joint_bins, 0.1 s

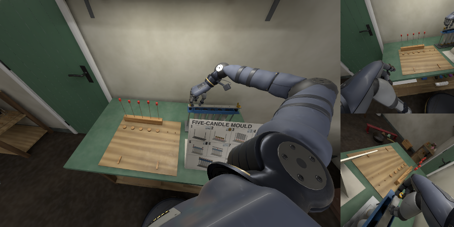R joints 102 88 -111 92 126 -66 -73, 436 -456 237, 1 0 -100, 42 91 0, 17, tips 15 22 124, 15 65 124, 6 43 74, -10 41 66, -22 39 59. L joints 1 65 21 111 107 -86 0, 399 341 333, -25 -43 -87, -87 50 0, 72, tips 15 12 123, 16 -105 124, 6 -43 74, -10 -40 66, -22 -39 60. Torso joints 761. Base. Head -35 47. Camera 114 -46 693, 56 -39 -73, -57 -82 0

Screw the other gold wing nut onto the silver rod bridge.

127 124 128 124 130 128 127 51 128 128 128 128 129 128 128 128 128 128 128 128 128 128 128 128 128 129 128 128 128 128 190 128 128 128 128 128 128 128 128 128 128 128 128 128 128 128 128 128 128 128 128 128
